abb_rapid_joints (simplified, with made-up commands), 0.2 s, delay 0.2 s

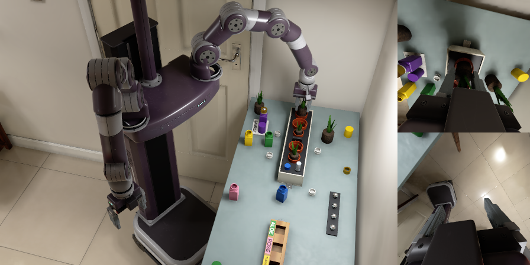R joints 42 24 18 118 0 20 -42, 300 -404 1054, 0 0 -100, 0 -100 0, 94. L joints 53 42 50 60 0 28 67, 316 528 913, 0 0 -100, 87 50 0, 39. Torso joints 856. Base. Camera 1060 -754 2210, -53 47 -71, 70 72 -5
T_ROB_R: MoveAbsJ [42.1,23.9,17.8,118.2,0.0,20.2,-42.0], v10, fine, tool0;
T_ROB_R: g_MoveTo 94.0;
T_ROB_L: MoveAbsJ [53.1,41.7,50.2,59.6,0.1,28.3,66.9], v10, fine, tool0;
T_ROB_L: g_MoveTo 39.2;
Set_torso [855.7];
Set_base [0.0,0.0,0.0];

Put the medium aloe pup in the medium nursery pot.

T_ROB_L: MoveAbsJ [53.1,43.3,50.1,58.6,0.1,27.6,66.9], v40, fine, tool0;
T_ROB_L: g_MoveTo 37.0;
Set_base [-0.1,0.0,0.0];
